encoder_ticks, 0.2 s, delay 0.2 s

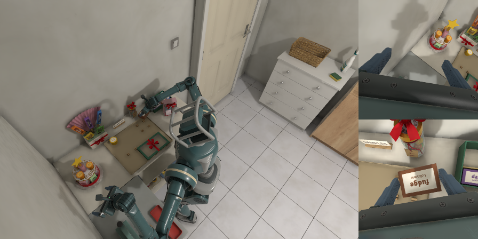R joints 100 59 -113 106 -118 57 64, 551 -302 121, 52 -5 -85, -10 -100 0, 85. L joints -14 80 72 115 -92 101 18, 354 481 434, 74 3 -67, 5 -100 0, 110. Torso joints 382. Base. Camera -77 654 1494, 19 -57 -80, -94 -34 2
3184,2716,757,3248,701,2692,2776,85,1890,2960,2864,3361,1001,3201,2253,110,382,0,0,2048

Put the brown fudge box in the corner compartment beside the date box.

3187,2797,779,3160,740,2728,2753,83,1889,2958,2863,3363,1000,3201,2252,110,384,0,0,2048
